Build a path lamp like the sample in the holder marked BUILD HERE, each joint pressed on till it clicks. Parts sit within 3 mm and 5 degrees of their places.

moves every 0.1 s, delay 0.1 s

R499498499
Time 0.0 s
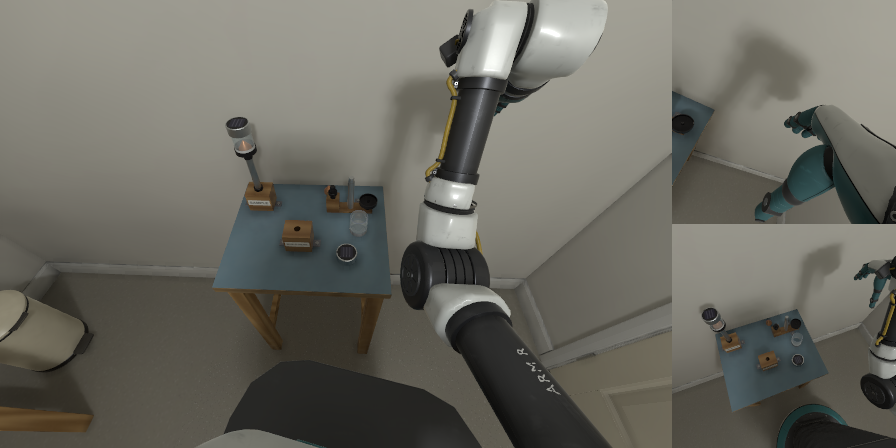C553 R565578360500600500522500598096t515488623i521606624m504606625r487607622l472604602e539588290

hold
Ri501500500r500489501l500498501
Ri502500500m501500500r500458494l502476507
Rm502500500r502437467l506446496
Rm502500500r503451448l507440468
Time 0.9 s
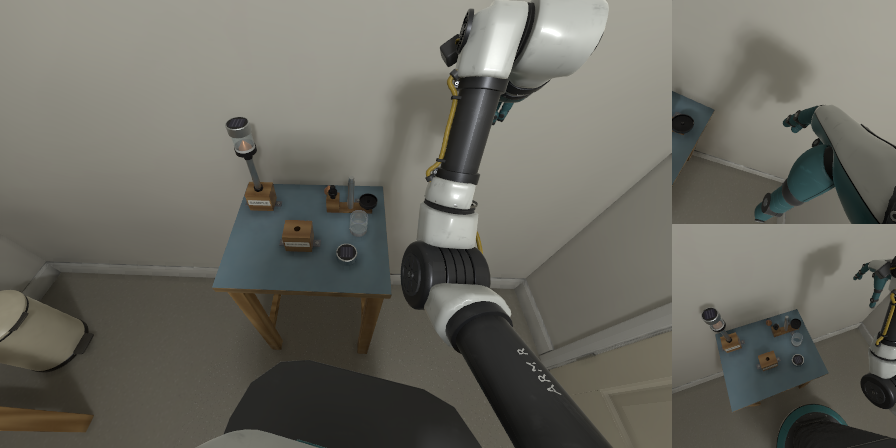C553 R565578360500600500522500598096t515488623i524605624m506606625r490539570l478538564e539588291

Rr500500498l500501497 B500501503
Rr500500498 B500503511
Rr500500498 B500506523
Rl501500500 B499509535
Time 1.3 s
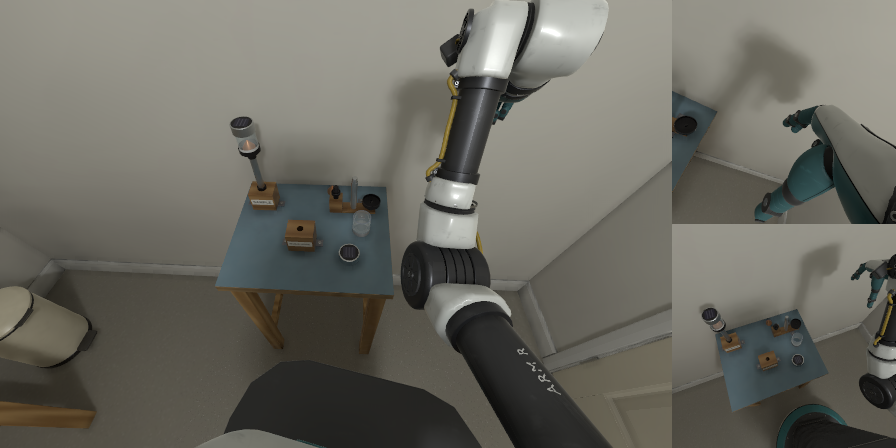C553 R565578360500600500522500598096t515488623i524605624m506606625r490539568l478539560e539588290

Rr500501499 B499511546
Rr500501499 B499514555
B499516563
B499518570
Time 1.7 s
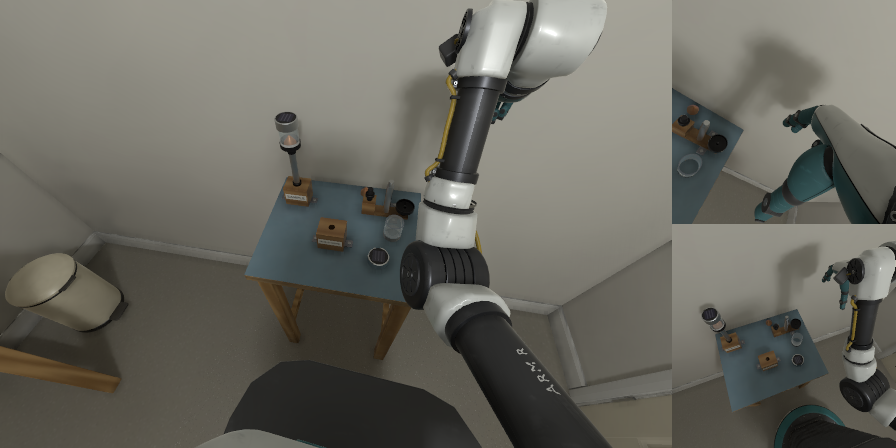C553 R565578360500600500522500598096t515488623i524605624m506606625r490540567l479539560e541588290

B498519576
B498520580
B498521582
B498521582
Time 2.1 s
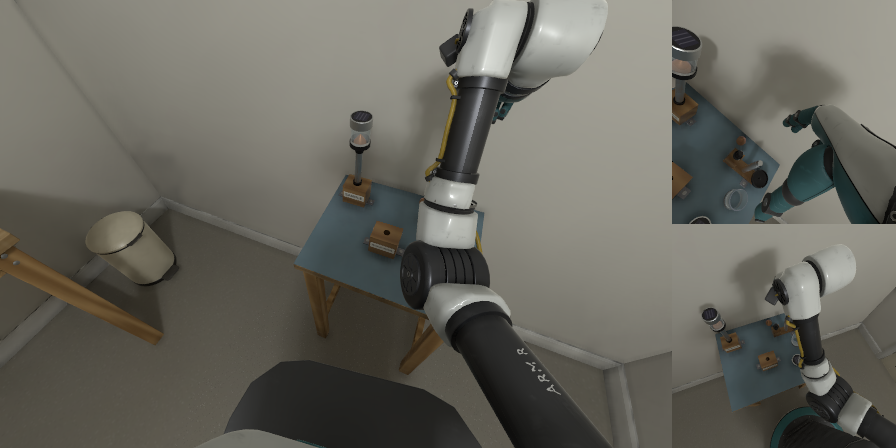C553 R565578360500600500522500598096t515488623i524605624m506606625r490540567l479539560e542588289

B498520581
B498519576
B498518571
B499516564
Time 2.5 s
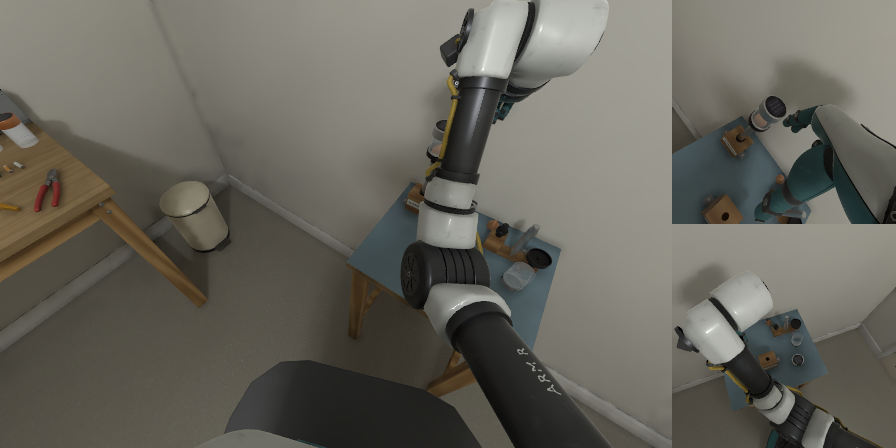C553 R565578360500600500522500598096t515488623i524605624m506606625r490540567l479539560e542588289

B499514556
B499512547
B499509536
B500506525
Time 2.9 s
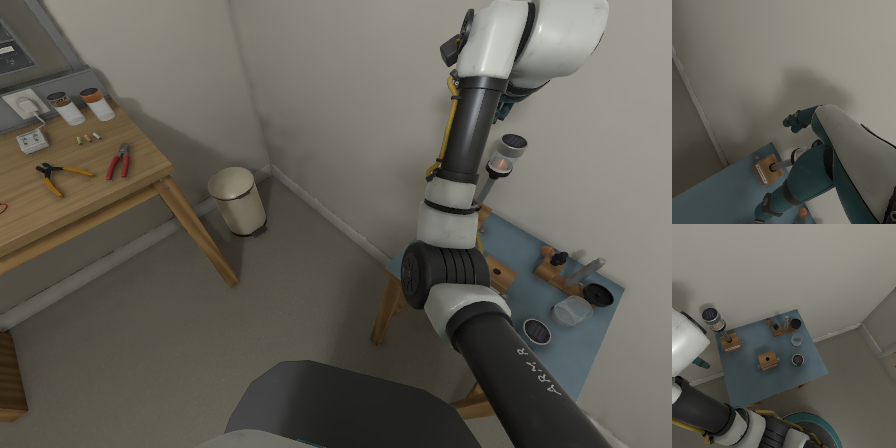C553 R565578360500600500522500598096t515488623i524605624m506606625r490540567l479539560e541588290

B500504513
R500499499
hold
hold
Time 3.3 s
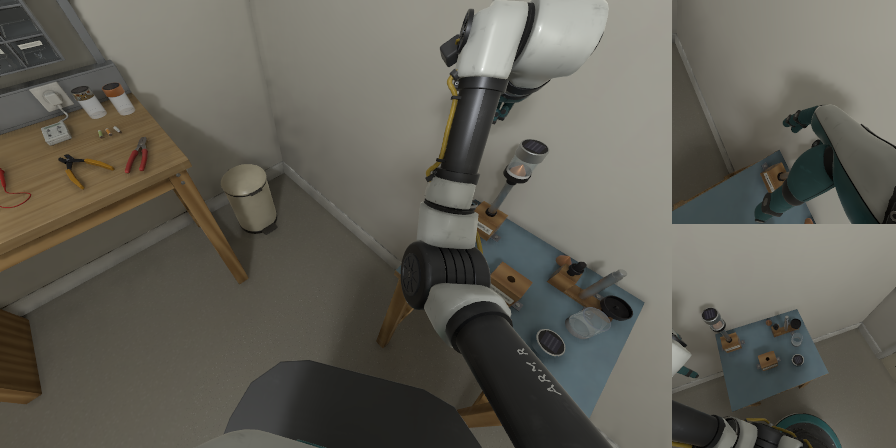C553 R565578360500600500522500598096t515488623i524605624m506606625r490540567l479539560e539588290

hold
hold
R499498499t500501500i500499500m500499500
R504498497t500512501i500485501m500488500
R512500494i500485501
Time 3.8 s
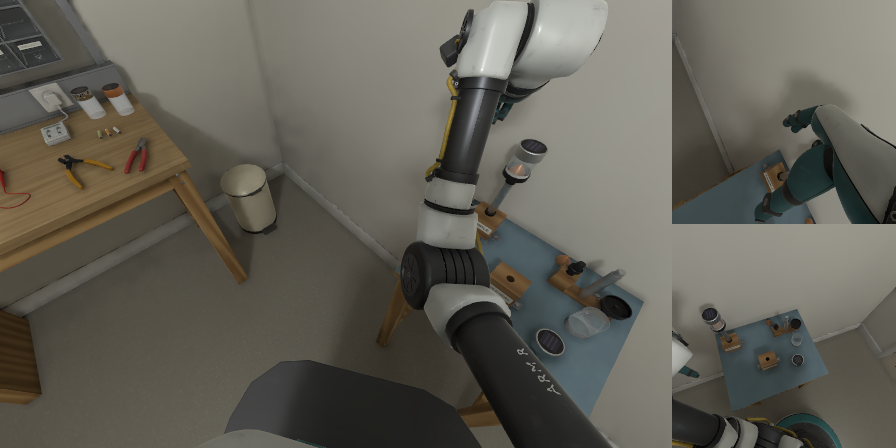C553 R565578360500600500522500598096t515488623i524605624m506606625r490540567l479539560e539588290

R523506489t500513501i500488500m500488500
R532513485t500511500i500489500m500488500
R540520482t500512500i500488500m500488500
R544525480t500512500i500488500m500488500
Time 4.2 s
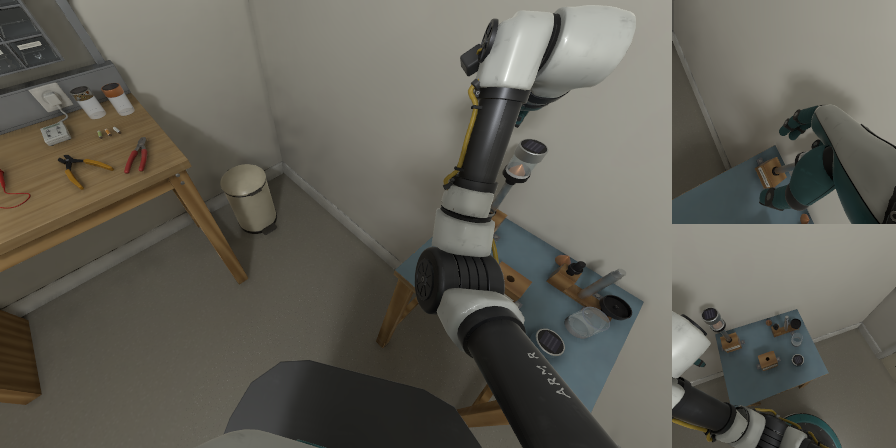C553 R573580357500600500522500598069t515504625i524587625m506590625r490540567l479539560e546592289

R546527479t500512500i500489500m500488500
R547528479t500510500i500495500m500489500
R546529480t500507500i500496500m500495500
R546530480t500503500m500497500
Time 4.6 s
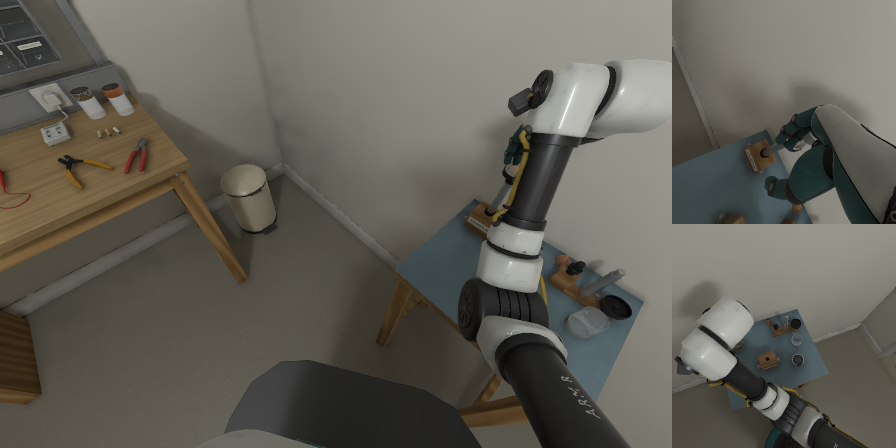C553 R592591349500600500522500598040t515519625i524573625m506574625r490540567l479539560e564602280

R545530480i500498500m500498500
R545531479t501508498i500495499m500494498r500500498l500500498
R544531480t500501500i500499500m500499500r500500499l500499500
R545532480i500501500
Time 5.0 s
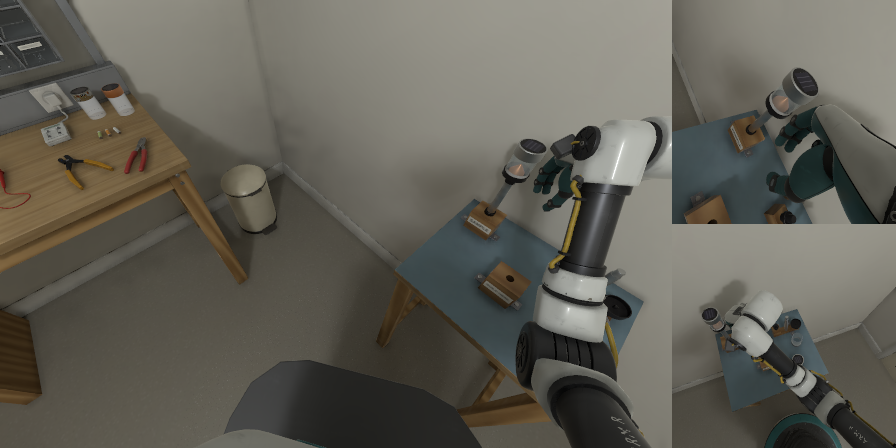C553 R610604342500600500522500598031t515524624i524570625m506570625r490540566l479539559e583608264

R544532481r500500501l500500501
R544534480m500501500
R542534481
R540534482
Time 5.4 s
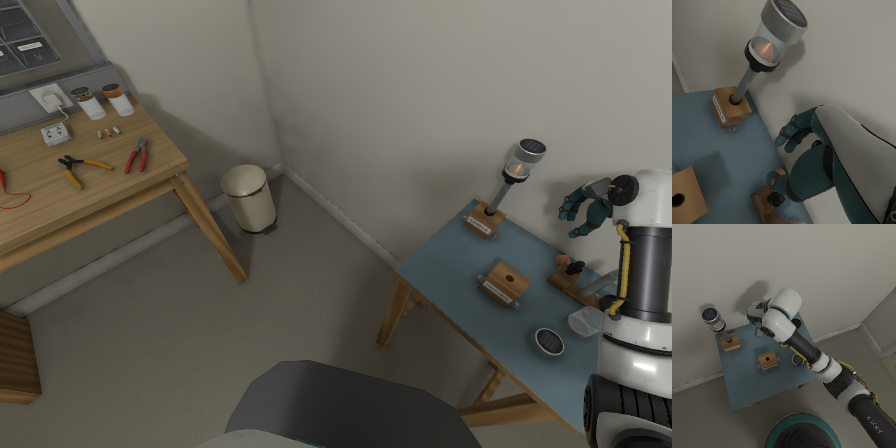C553 R628618335500600500522500598033t515523624i524571625m506570625r490540566l479539560e598609247

R533530486
R525527489
R515520493
R508514495
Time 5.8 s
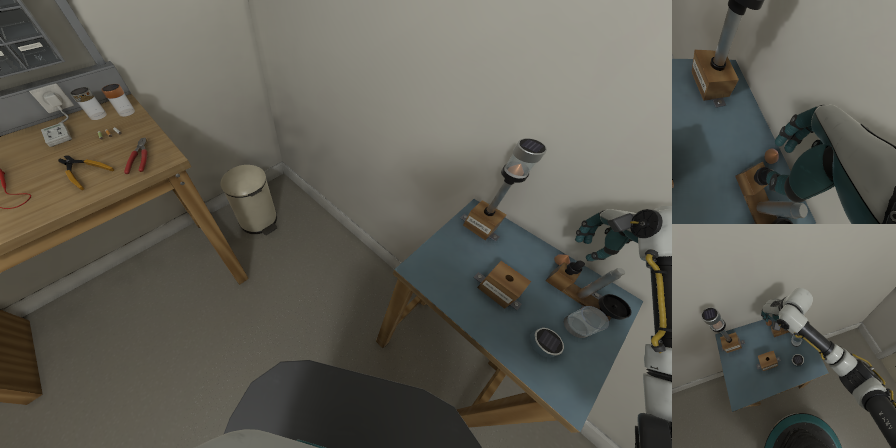C553 R641631329499600500522500598033t515523625i524571625m506571625r490540566l479539560e605606237

R502506497
hold
hold
R499498500
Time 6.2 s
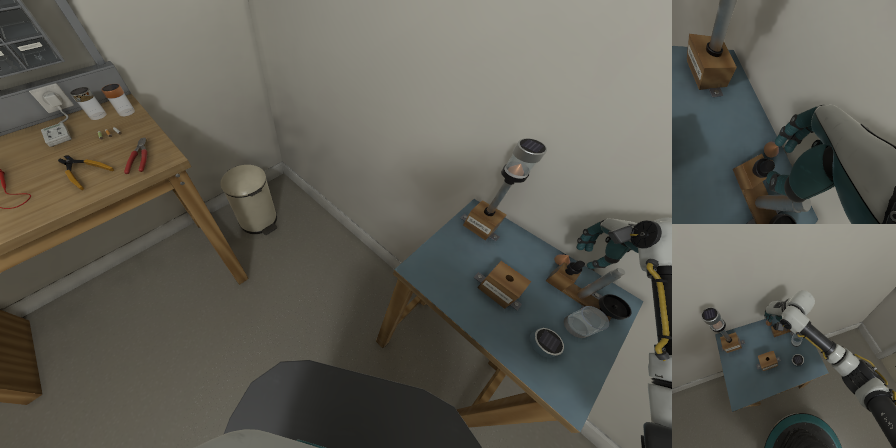C553 R644635328500600500522500598033t515523625i524571625m506571625r490540566l479539560e605607235

hold
R499501499
R499507498
R500513496
R500517496
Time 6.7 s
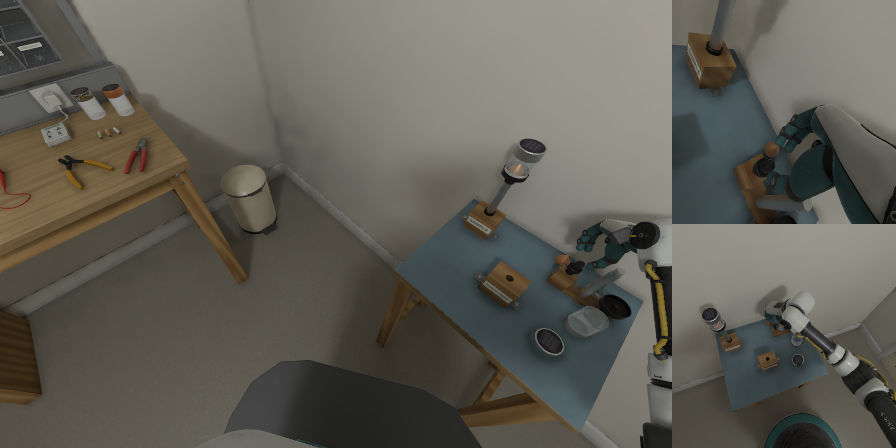C553 R644636328500600500522500598033t515523625i524571625m506571625r490540566l479539560e605607235

R500516497
R499513499
R499507499
hold
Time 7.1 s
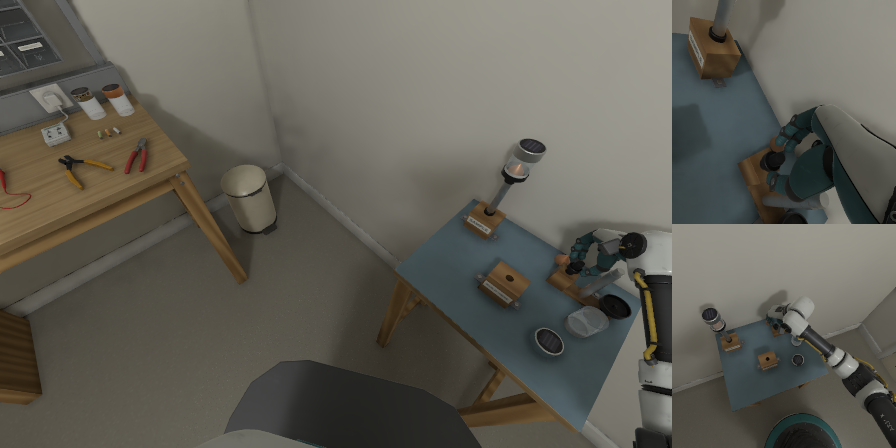C553 R645643327500600500522500598033t515523625i524571625m506571625r490540566l479539560e603609234

hold
hold
Rt500506500i500495500m500495500
hold
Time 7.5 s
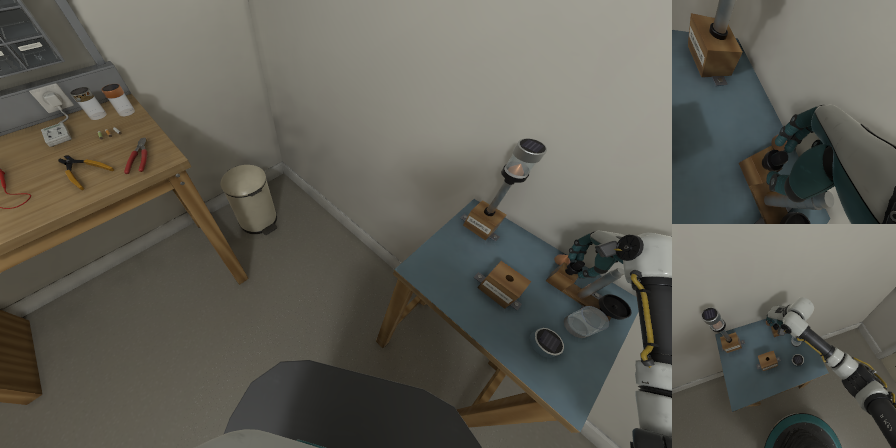C553 R645644327500600500522500598032t515523625i524570625m506570625r490540566l479539560e603609234

Rt500506500i500495500m500495500
Rt500505500i500495500m500495500
Rt500504500i500495500m500495500
Rt500505500i500495500m500495500
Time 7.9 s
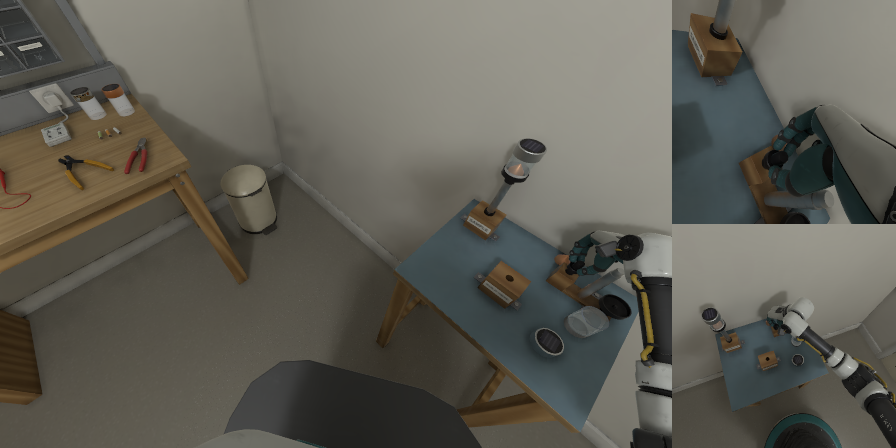C553 R645644327500600500522500598018t515531625i524563625m506563625r490540566l479539560e603609234

Rt500505500i500495500m500495500
Rt500505500i500495500m500495500
Rt500502500i500499500m500499500
Rt500507497i499498498m500498498r500500499l500500499
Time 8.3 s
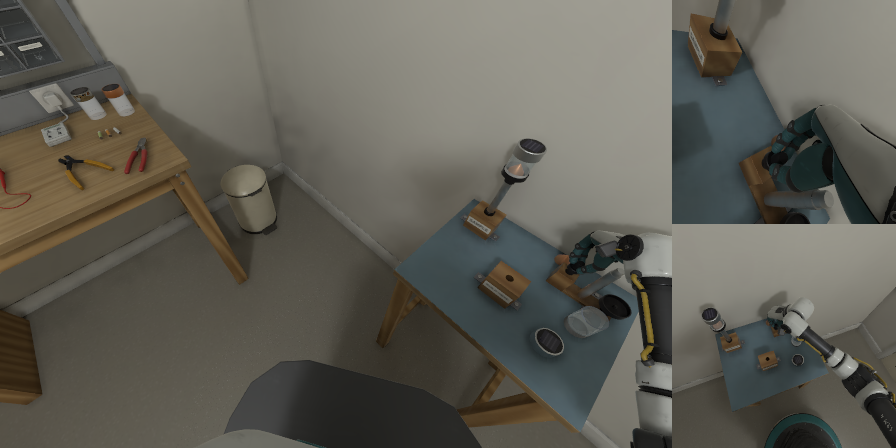C553 R645644327500600500522500598011t515533625i524559626m506559626r490540566l479539560e603609234

Rt501513495i499495498m500496497r500500497l501500497
Rt501515495i499493498m500493497
Rr500500497l501501497
Ri498492497r500500497
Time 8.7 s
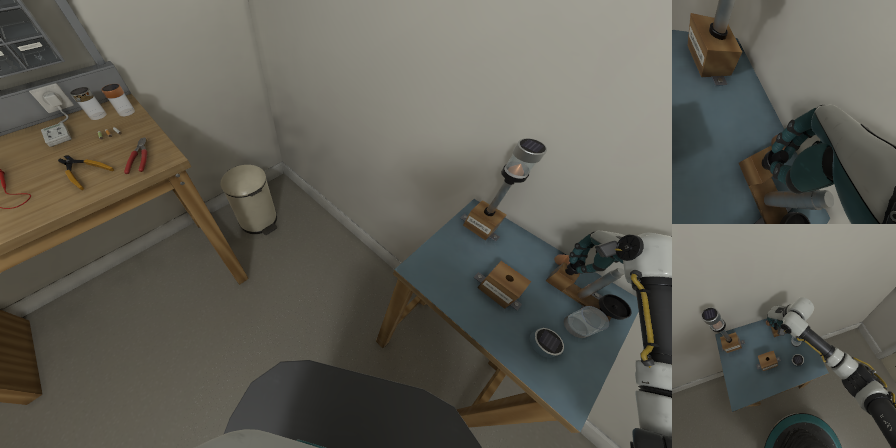C553 R645644327500600500522500598008t515536624i524559626m506559625r490540564l479539557e603609234

Rr500500497l500500498
Rr500500497l500500498
hold
Ri499493498r500501497l500501498
hold
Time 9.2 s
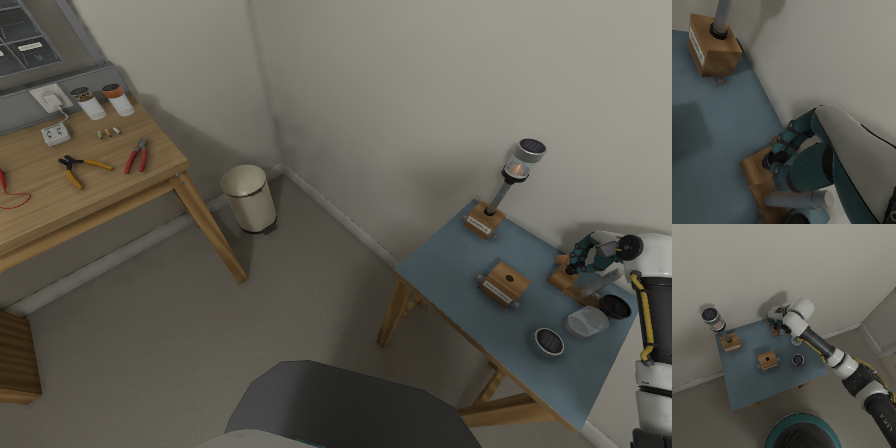C553 R645644327500600500522500598008t515536624i524559625m506559625r490540560l479540554e603609234

R498497500
R498496499r500501498l500501498
R498496499
hold
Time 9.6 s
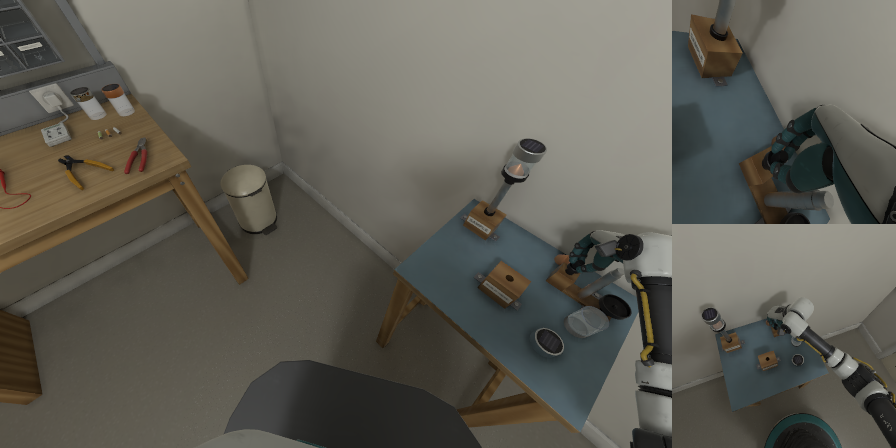C553 R644644327500600500522500598008t515536624i524559625m506559625r490541557l478541551e603609234

Rr499502499
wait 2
R498493499
R498486499
R499478499
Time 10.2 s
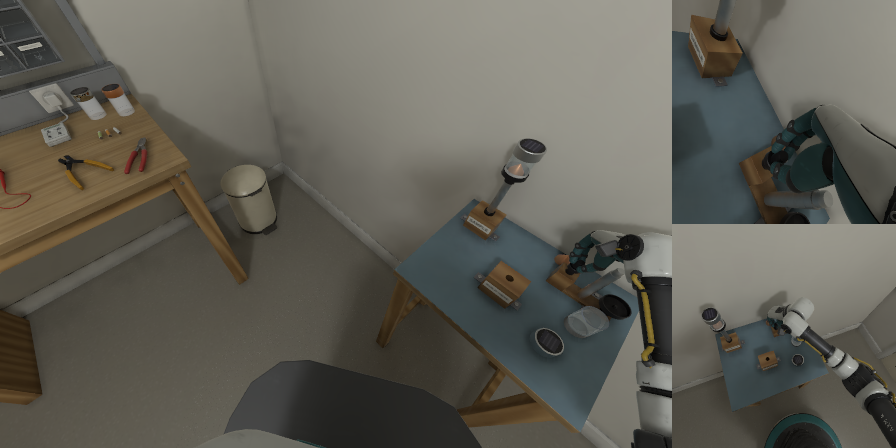C553 R644643327500600500522500598008t515536624i524559625m506559625r490543556l478542551e603609234

R499472499
R497470500
R495471499
R485476498t502513496
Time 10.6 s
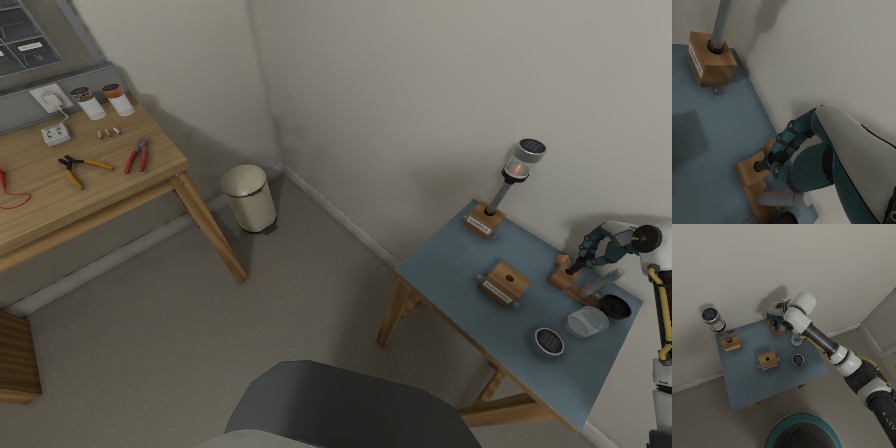C553 R644633327500600500522500598008t515536624i524559625m506559625r490543556l478542551e607605234

R473480495
R458484493501500500500
R448486492
R442490491501500500500
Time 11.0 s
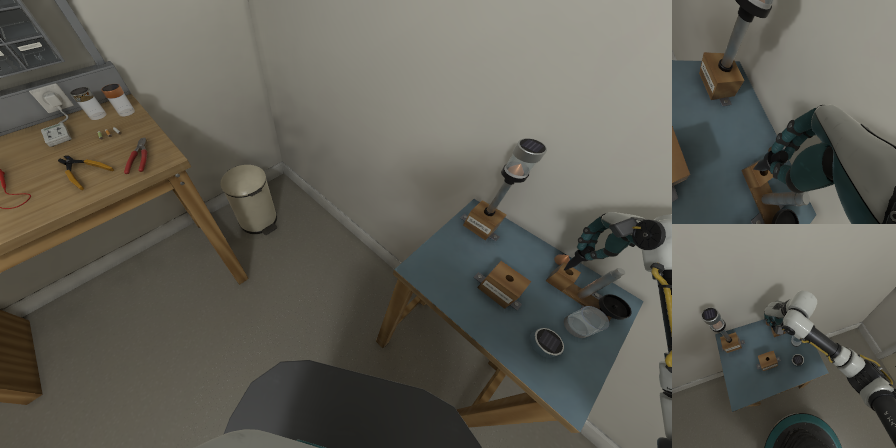C553 R635626325500600501522499598008t516536624i524559625m506559625r490543556l478542551e606607231

R441492491
R446496492500500500500
R453497493500500500500
R466500495500500500500
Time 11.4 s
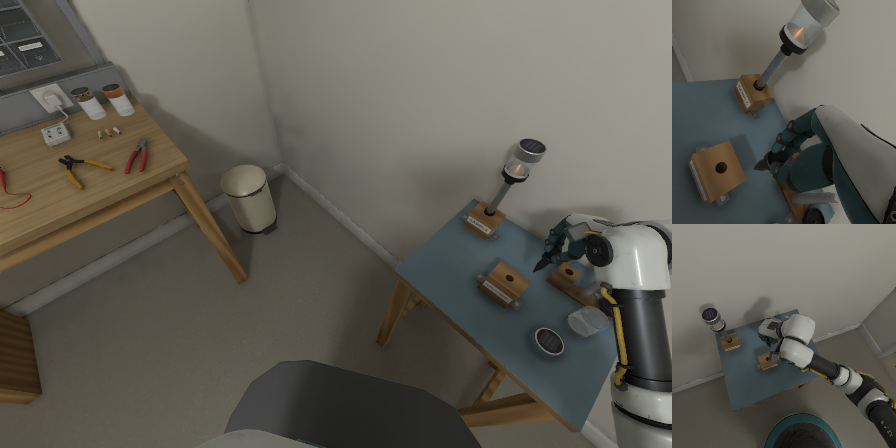C553 R613623322501600502522498597008t516536624i524559625m506559625r490543556l478542551e596616229

R477501496
R488501498
hold
hold
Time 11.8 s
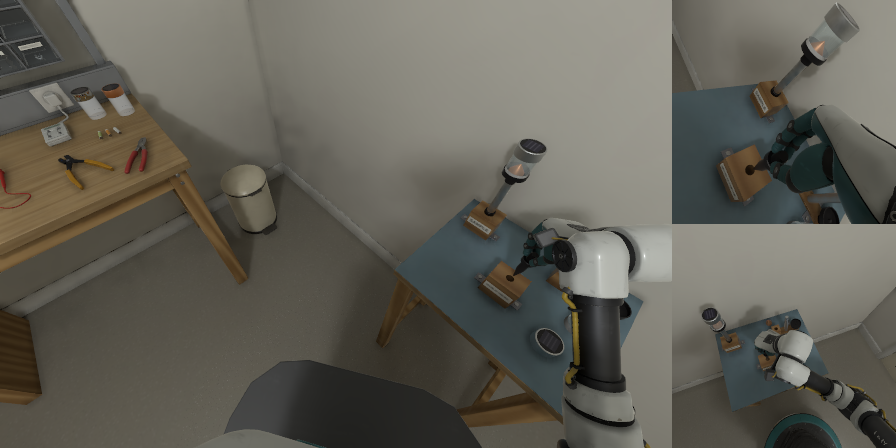C553 R604624320501600502522498597008t516536624i524559625m506559625r490543556l478542551e587622231

hold
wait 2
R498499500
hold
R498499500
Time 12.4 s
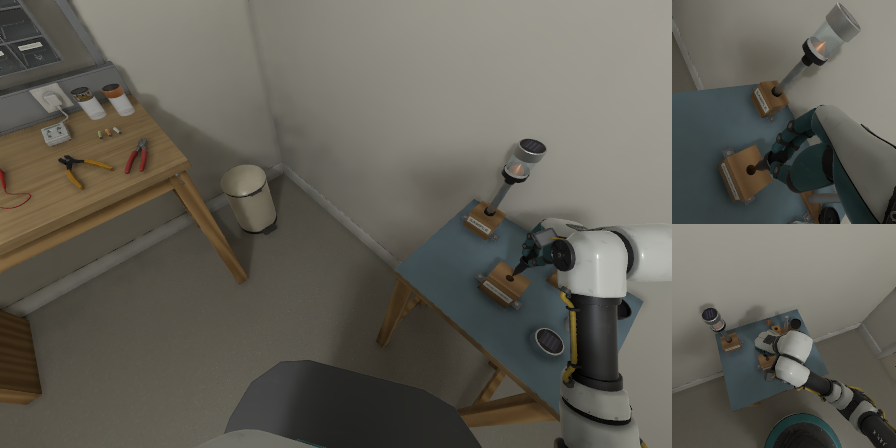C553 R603624320500600502522498597008t516536624i524559625m506559625r490543556l478542551e586622232

hold
hold
R499504499501500499500
R499510499
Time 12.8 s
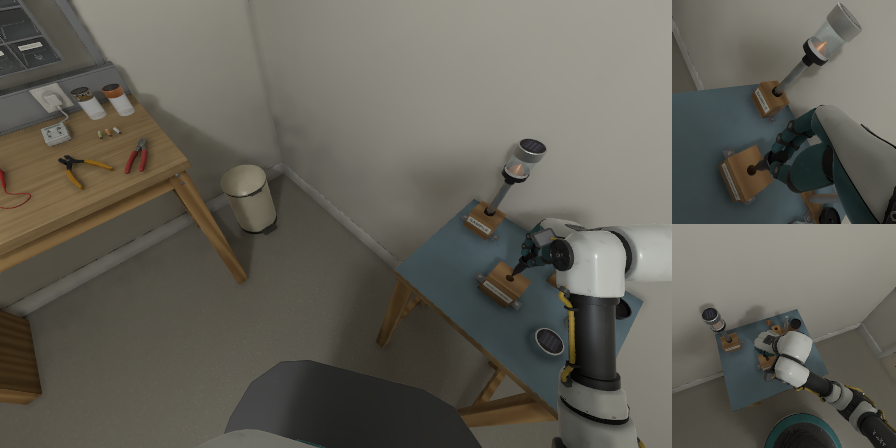C553 R603624321501600502522498597008t516536624i524559625m506559625r490543556l478542551e586622232

R499518498502500499500
R499522498
R499526498
R499525499
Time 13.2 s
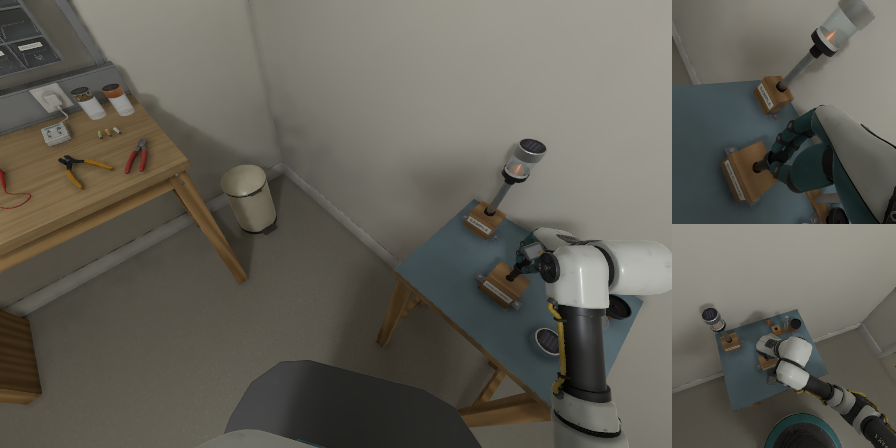C553 R603632320501600504522496597008t516536624i524559625m506559625r490543556l478542551e583624228

R499521500
R498517500
R498511500
R499508500t502510497i498494498m499495498
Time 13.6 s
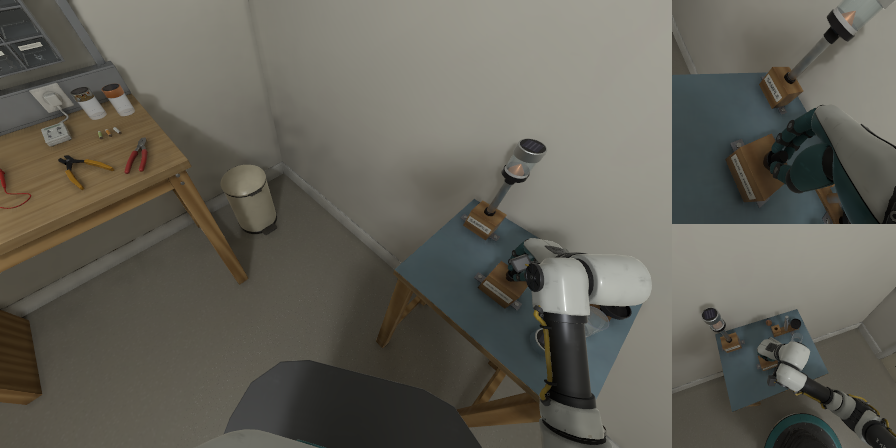C553 R603641320502600504522496597008t516536624i524559625m506559625r490543556l478542551e579626224

R499504499t501503499i499498499m500498499
Rt500499500i500501500m500501500
Rt500497500i501503500m501503500
Rt500495500i500505500m500505500
